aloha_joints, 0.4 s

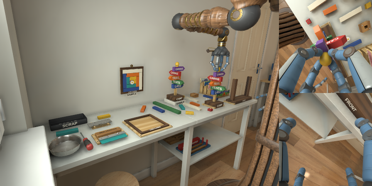R joints 60 -17 14 116 43 -92 14, 324 -542 819, 63 9 -77, 12 -99 -1, 195, tips 0 -110 179, 109 0 179, 0 109 179, -109 0 179. L joints 9 95 -97 106 92 -82 -56, 527 -144 1143, 0 0 -100, 89 46 1, 28, tips 0 24 180, 24 -1 181, -1 -24 180, -24 0 181. Torso joints 473. Base. Camera -489 990 1309, 89 -37 -26, -39 -92 1
[0.153, 1.653, -1.692, 1.846, 1.610, -1.435, -0.975, 0.15, 0.000, 0.024, 0.180, 0.024, -0.001, 0.181, -0.001, -0.024, 0.180, -0.024, 0.000, 0.181, 1.051, -0.289, 0.249, 2.019, 0.754, -1.601, 0.241, 1.00, 0.000, -0.110, 0.179, 0.109, 0.000, 0.179, 0.000, 0.109, 0.179, -0.109, 0.000, 0.179, 0.473, 0.000, 0.000, 0.000]

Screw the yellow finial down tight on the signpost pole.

[0.153, 1.643, -1.685, 1.846, 1.604, -1.445, -1.277, 0.06, 0.000, 0.006, 0.169, -0.003, 0.001, 0.164, 0.000, 0.001, 0.164, 0.003, 0.000, 0.164, 1.051, -0.290, 0.249, 2.018, 0.754, -1.600, 0.240, 1.00, 0.000, -0.110, 0.179, 0.109, 0.000, 0.179, 0.000, 0.109, 0.179, -0.109, 0.000, 0.179, 0.473, 0.000, 0.000, 0.000]
